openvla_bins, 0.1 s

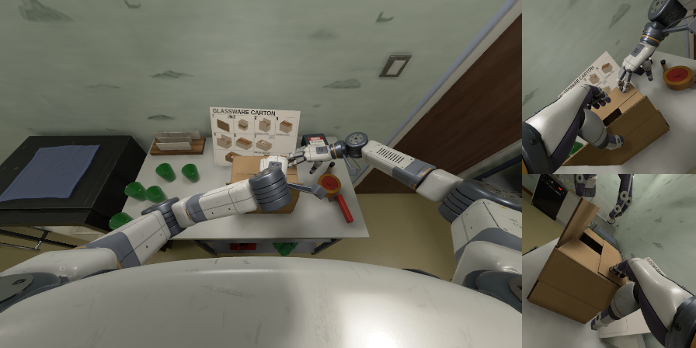R 163 -24 724, -40 47 79, -91 -26 -31, 96, tips 15 -12 123, 21 105 124, 4 108 125, -13 107 122, -28 102 104. L 55 18 562, 3 42 91, -16 90 -41, 72, tips 15 -3 124, 21 -90 125, 4 -91 125, -12 -91 122, -27 -92 108. Base. Head 0 57. Camera 777, 0 -54 -84

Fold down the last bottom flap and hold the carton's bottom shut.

128 128 128 128 128 128 255 128 128 128 128 128 128 128 128 128 128 128 128 128 128 128 128 128 128 128 128 128 193 128 128 128 128 128 128 128 128 128 128 128 128 128 128 128 128 128 128 128 128
